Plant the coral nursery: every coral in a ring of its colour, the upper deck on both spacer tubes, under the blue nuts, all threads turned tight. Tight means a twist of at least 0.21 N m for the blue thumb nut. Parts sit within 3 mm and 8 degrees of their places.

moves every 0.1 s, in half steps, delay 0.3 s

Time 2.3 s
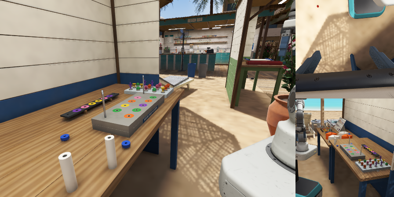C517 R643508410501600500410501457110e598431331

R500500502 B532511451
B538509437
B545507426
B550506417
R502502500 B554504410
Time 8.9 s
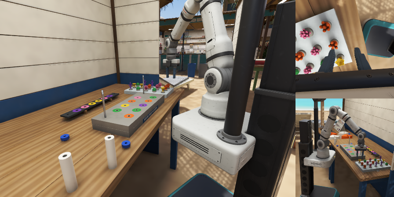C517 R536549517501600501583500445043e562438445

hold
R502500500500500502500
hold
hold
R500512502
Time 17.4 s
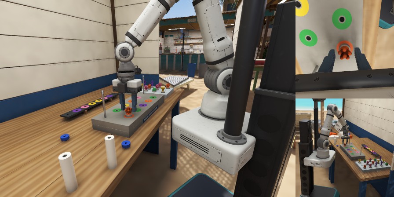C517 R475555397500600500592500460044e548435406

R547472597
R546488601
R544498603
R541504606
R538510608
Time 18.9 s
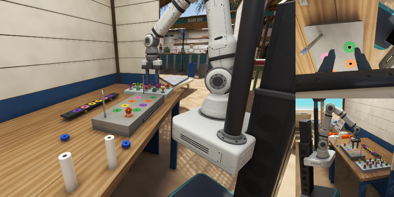C517 R504547473500600500592500460044e559433425

R509518611
R506518606
R503514585
R502510560
R501504529
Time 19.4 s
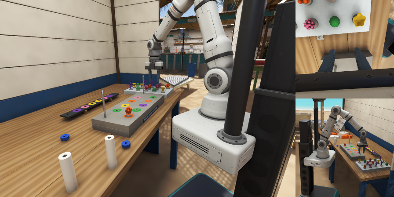C517 R507551502500600500592500460044e552439442

R500502510
hold
hold
R500514500
R500528500
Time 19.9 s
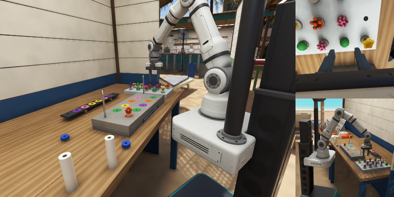C517 R508553512500600500592500460044e550442448

R498550500
R498562500
R498560500
R500550500
R500538498
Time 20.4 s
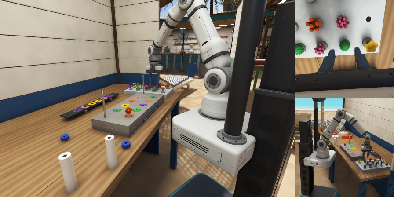C517 R508562512500600500592500460044e547445452

R500528498
R500514500
R500504500
hold
R500500500500500500483
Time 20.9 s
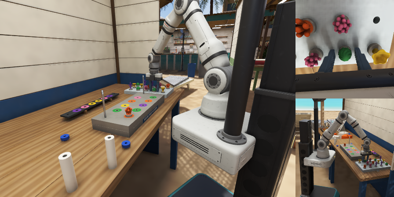C517 R508572512500600500592500460044e544448456

hold
hold
hold
hold
hold
R500480500
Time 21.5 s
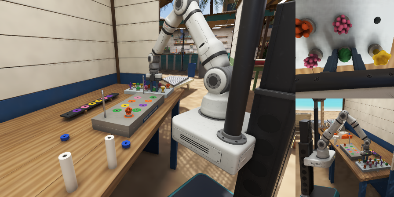C517 R508572512500600500592500460029e544448456

R500458498
R501436486
R501424469
R500424440
R499436416
R495452398
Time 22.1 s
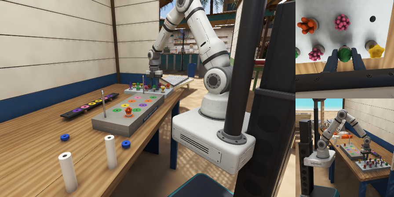C517 R508562511500600500592500460029e548443449

R486466392
R479476390
R473482389
R464488391
R458494391
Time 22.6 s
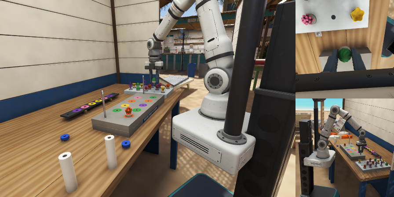C517 R506548487500600501592500460029e557435429

R451498394
R446500397
R441502400
R437504403
R432506404
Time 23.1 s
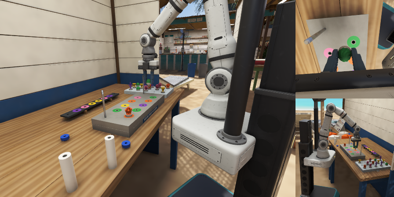C517 R495546459500600501592501460029e559433419

R429508407
R427508409
R426510411
R426512411
R429512418
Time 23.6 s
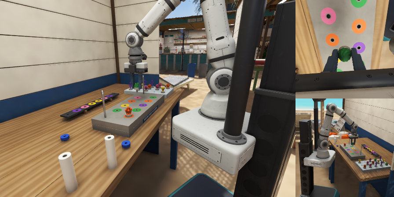C517 R478547434500600501592500460029e550434415

R442510433
R458506453
R477504476
R492502492
hold
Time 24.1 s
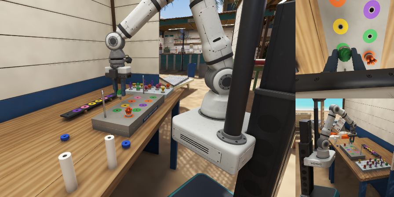C517 R461550414500600501592500460029e537439410

hold
R500516500
R500532500
R498546500
R498548500
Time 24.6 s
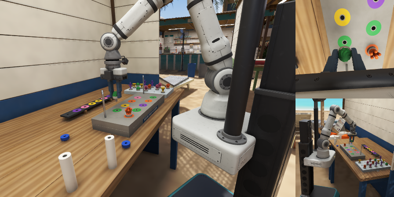C517 R459550412499600500592501460029e536439410

R500544500
R502534500
R500528500
R500524500
R500516500
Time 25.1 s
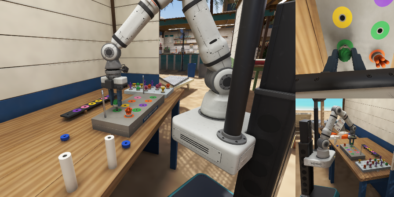C517 R459561412500600500592500460029e530442410

hold
hold
R500502500502500500514
hold
hold
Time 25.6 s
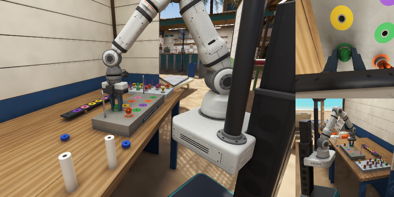C517 R459565412499600500592501460029e527443410

hold
hold
hold
hold
hold
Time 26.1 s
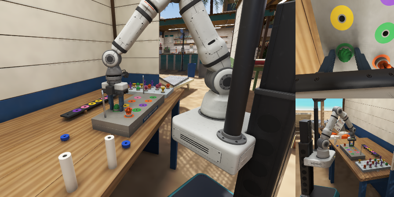C517 R459566412499600501592501460043e527443410

R500478500
R501454502
R504424511
R504410528
R508414555
R513432583
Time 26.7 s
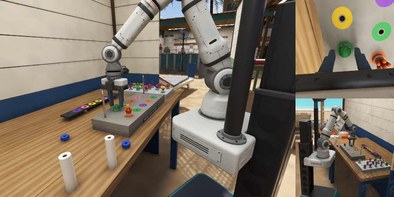C517 R459557413499600501592501460043e533441410

R515456602
R518476609
R517492613
R518500615
R518508615
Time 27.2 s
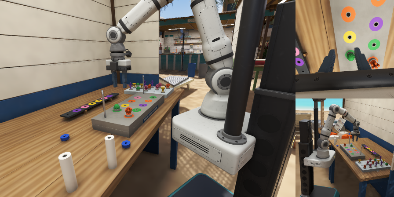C517 R462542432499600501592501460043e541437415

R518514615
R516516615
R517518613
R517518613
R517518613
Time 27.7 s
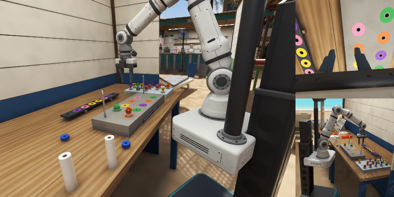C517 R468543465499600500592501460043e540439427

R516518615
R517516613
R519516613
R519518613
R517518613
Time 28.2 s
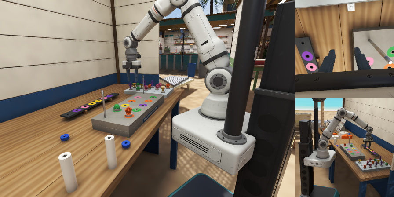C517 R472548495500600501592501460043e536445442

R516516606
R513512583
R509508558
R503504530
hold
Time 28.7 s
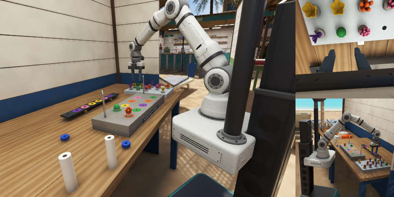C517 R477552522500600501592500460043e533455458

hold
hold
hold
R500512500
R500528498
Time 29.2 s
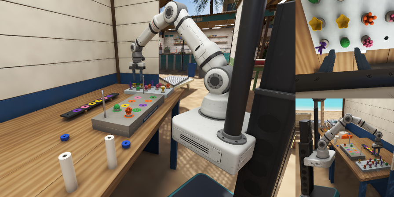C517 R478553526500600501592501460043e532456460

R500550498
R500562498
R500560500
R500550500
R500538500
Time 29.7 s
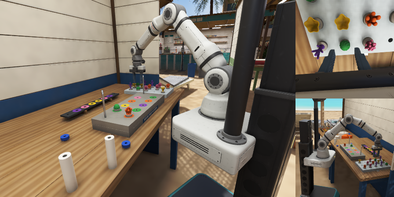C517 R478562526500600501592501460043e530459462

R500528500
R500514500
hold
hold
R500500500500500500484
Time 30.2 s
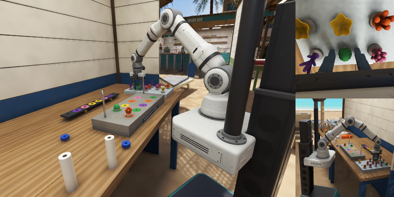C517 R477571526500600501592501460043e528463465

R500500500
hold
hold
hold
hold
hold
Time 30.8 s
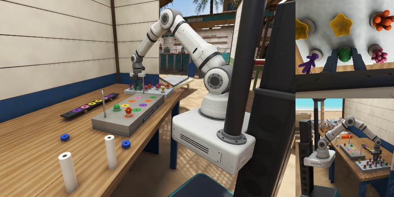C517 R478571526500600501592501460030e528463465

hold
R500480500
R500460498
R499434487
R495424470
R491424442
R489436415
R489450399
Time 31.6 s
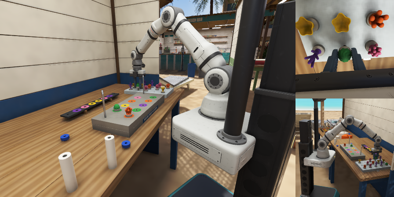C517 R477562524500600501592501460029e531457460

R491464389
R496476386498500500500
R500484385
R506488386
R508492387
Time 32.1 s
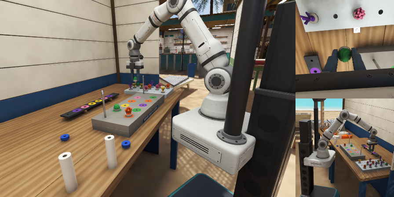C517 R474548500500600502592501460029e537445443

R510496385
R512500386
R514500386
R514502386
R514504386
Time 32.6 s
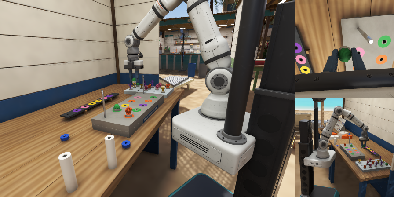C517 R476546470500600501592501460029e544438427

R516506387
R516508387
R514508386
R512510388
R509510393
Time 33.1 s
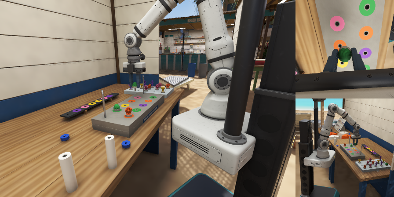C517 R480547440499600501592501460029e552434416

R506508415
R504506441
R501504469
hold
hold
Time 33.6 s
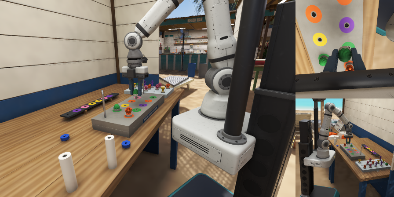C517 R482550414499600501592501460029e555433410

hold
hold
R500514500
R500532502
R500546502
